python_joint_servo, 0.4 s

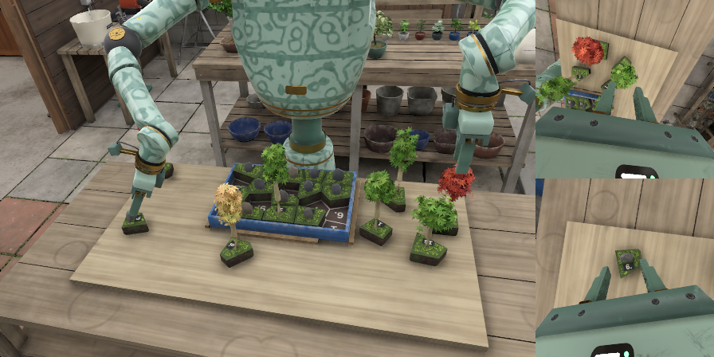R joints 72 38 -102 78 79 -93 -30, 514 -352 107, 17 -46 -87, -93 -36 0, 52. L joints 92 55 -93 81 -123 106 82, 502 385 294, -1 0 -100, 100 0 -1, 32. Torso joints 515. Base. Camera 1210 227 794, -75 -24 -62, -24 97 -9
right.servo_j([1.253, 0.669, -1.783, 1.363, 1.376, -1.621, -0.518])
right.gripper.move(0.052)
left.servo_j([1.603, 0.964, -1.627, 1.407, -2.146, 1.858, 1.426])
left.gripper.move(0.032)
torso.move(0.515)
base.move(0.000, 0.000, 0.000)

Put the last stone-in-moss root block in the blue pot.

right.servo_j([1.247, 0.670, -1.782, 1.348, 1.367, -1.608, -0.527])
